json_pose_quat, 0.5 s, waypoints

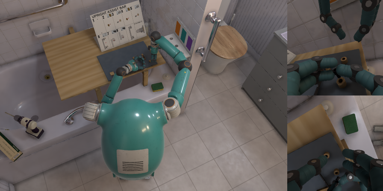R 622 -162 882, 1 2 -100, -100 2 -1, 26, tips 0 -22 146, 12 21 147, -12 21 147. L 625 -91 853, 63 -75 -21, -75 -52 -41, 0, tips 0 10 129, 12 -5 129, -12 -8 131. Base. Camera -609 -24 2329, 52 -3 -85, -3 -100 2
{"right": {"position": [0.622, -0.162, 0.882], "rotation": [0.010, -0.702, 0.712, 0.001], "gripper": 0.026, "thumb": [0.000, -0.022, 0.146], "index": [0.012, 0.021, 0.147], "middle": [-0.012, 0.021, 0.147]}, "left": {"position": [0.625, -0.091, 0.853], "rotation": [0.136, 0.620, -0.471, 0.612], "gripper": 0.000, "thumb": [0.000, 0.010, 0.129], "index": [0.012, -0.005, 0.129], "middle": [-0.012, -0.008, 0.131]}, "base": [0.000, 0.000, 0.000]}

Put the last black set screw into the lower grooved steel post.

{"right": {"position": [0.623, -0.166, 0.867], "rotation": [0.009, -0.695, 0.719, 0.000]}, "left": {"position": [0.626, -0.092, 0.851], "thumb": [0.000, 0.008, 0.128], "middle": [-0.012, -0.005, 0.129]}}
